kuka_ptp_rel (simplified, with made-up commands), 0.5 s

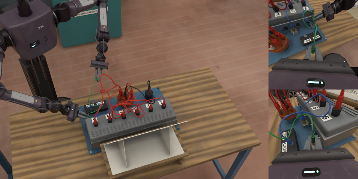R joints 73 36 -123 91 15 -14 -99, 571 -12 80, 61 62 -49, 71 -70 0, 12. L joints 93 88 -125 126 -21 2 -117, 420 201 160, 42 -59 -69, -82 -58 0, 12. Torso joints 801. Base. Camera 1548 -530 1590, -47 45 -76, 68 73 1

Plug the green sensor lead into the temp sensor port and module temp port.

R: PTP_REL {A1 0.17, A2 -0.84, A3 -1.11, A4 -1.00, A5 0.78, A6 0.22, A7 0.75}
R: GRIP(0.0)
L: PTP_REL {A1 0.05, A2 -0.28, A3 0.06, A4 -0.24, A5 -0.05, A6 0.10, A7 0.22}
L: GRIP(0.0)
